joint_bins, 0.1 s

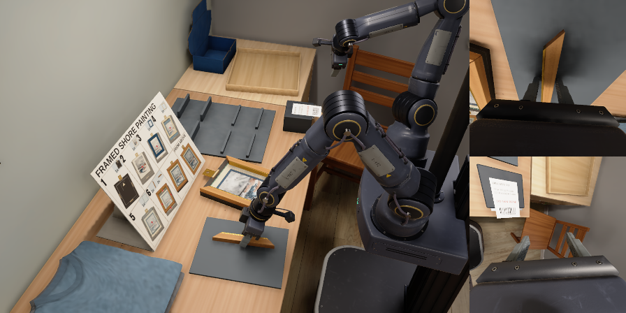R joints -27 -5 -25 118 118 -72 10, 355 -395 277, 15 -57 -81, 21 -78 59, 76. L joints -2 38 -21 112 -26 10 18, 485 298 24, 31 4 -95, -14 99 0, 34. Torso joints 467. Base. Camera 256 1134 1080, 23 -73 -65, -95 -31 1

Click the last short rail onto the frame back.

128 128 128 128 128 128 128 176 128 128 128 128 128 128 128 1 128 128 128 128
